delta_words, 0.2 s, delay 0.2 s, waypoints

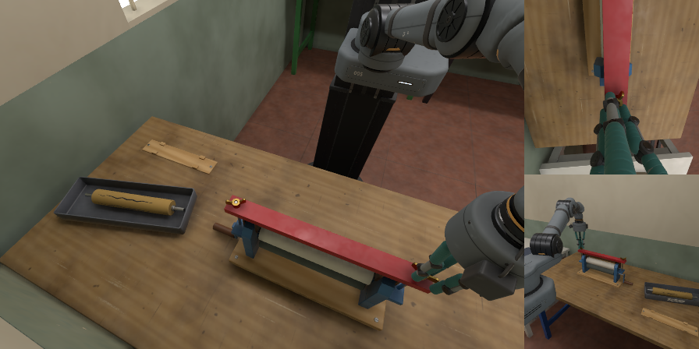R 278 454 116, 0 100 0, -32 0 95, 20. Base. Camera 690, -2 80 60, 100 2 0

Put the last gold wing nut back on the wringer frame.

R left 2 down 1 near 2 cw 17 close 19 B500499500
